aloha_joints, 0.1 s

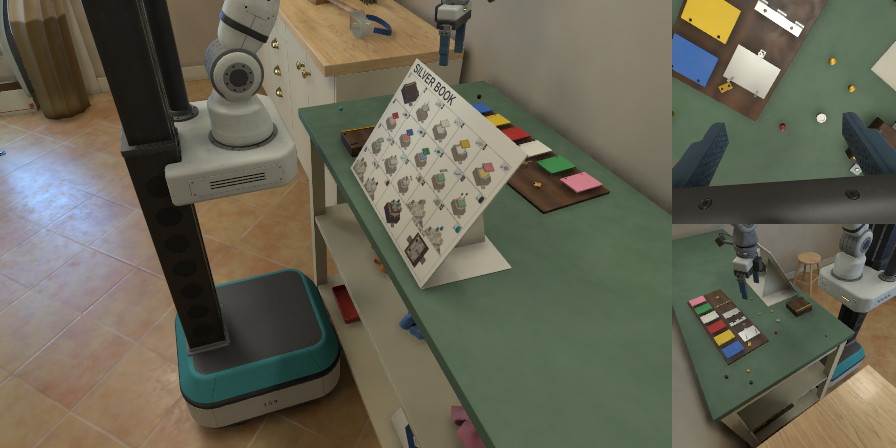R joints -2 24 98 -4 56 53, 602 2 1069, 4 -6 -100, -76 -65 1, 94. Torso joints 534. Base. Camera -38 -1033 1506, 23 73 -64, 95 -31 -1
[-0.030, 0.420, 1.702, -0.076, 0.978, 0.930, 0.85, 0.534, 0.000, 0.000, 0.000]

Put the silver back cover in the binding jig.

[-0.039, 0.528, 1.672, -0.064, 0.916, 1.163, 0.83, 0.534, 0.000, 0.000, 0.000]
